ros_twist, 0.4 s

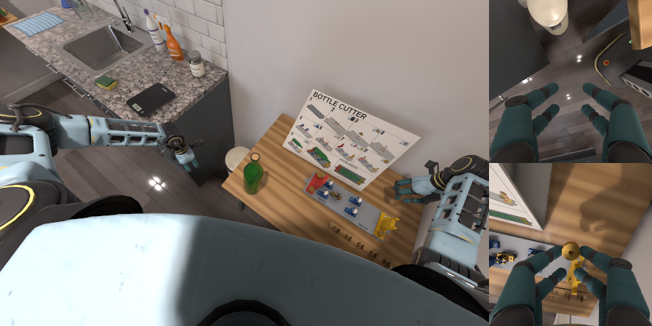R 410 -536 135, 0 0 -100, -16 -99 0, 22, tips 19 -18 131, 19 20 131, -19 13 130, -19 -14 130. L 384 326 72, 0 0 -100, -71 -71 0, 33, tips 19 25 131, 19 -25 131, -19 -25 131, -19 25 131. Base. Camera 114 13 744, 44 10 -89, 22 -98 0

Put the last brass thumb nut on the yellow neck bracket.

right_twist: {linear: {x: -0.024, y: -0.031, z: -0.026}, angular: {x: 0.00, y: 0.01, z: 1.41}}
right_gripper: {position: 0.007}
right_thumb: {thumb_x: 0.000, thumb_y: 0.004, thumb_z: -0.001}
right_index: {index_x: 0.000, index_y: -0.006, index_z: -0.003}
right_middle: {middle_x: 0.000, middle_y: -0.004, middle_z: -0.001}
right_ring: {ring_x: 0.000, ring_y: 0.004, ring_z: -0.001}
left_twist: {linear: {x: 0.000, y: 0.000, z: 0.000}, angular: {x: 0.00, y: 0.00, z: 0.00}}
left_gripper: {position: 0.033}
left_thumb: {thumb_x: 0.000, thumb_y: 0.000, thumb_z: 0.000}
left_index: {index_x: 0.000, index_y: 0.000, index_z: 0.000}
left_middle: {middle_x: 0.000, middle_y: 0.000, middle_z: 0.000}
left_ring: {ring_x: 0.000, ring_y: 0.000, ring_z: 0.000}
cmd_vel: {linear: {x: 0.000, y: 0.000}, angular: {z: 0.000}}
